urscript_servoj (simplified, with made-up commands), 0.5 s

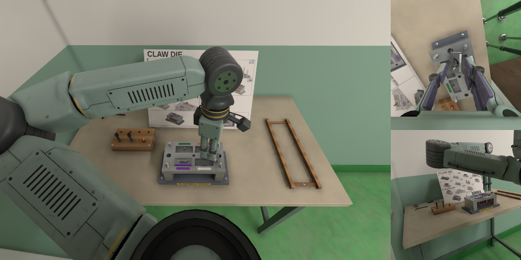R joints -64 105 69 137 64 93 33, 523 -44 131, 0 0 -100, -95 32 0, 38. Torso joints 618. Base. Head 0 49. Camera 234 0 545, 66 0 -76, 0 -100 0
servoj([-1.1211, 1.8301, 1.1977, 2.3844, 1.1230, 1.6266, 0.5731])
rq_move(174)
set_torso([0.618])
set_base([0.000, 0.000, 0.0000])
set_head([0.0011, 0.8562])

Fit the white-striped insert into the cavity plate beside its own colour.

servoj([-1.1183, 1.8096, 1.2538, 2.4126, 1.1769, 1.5965, 0.5600])
